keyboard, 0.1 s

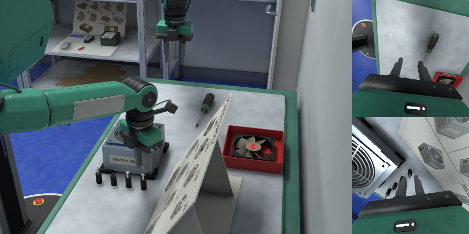R -87 705 932, 1 100 0, 68 -1 -73, 21. L -5 596 1366, 0 100 0, 98 0 -22, 42. Base. Camera 795, 0 52 86, 100 0 0

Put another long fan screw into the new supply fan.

R> a1 f6 w1
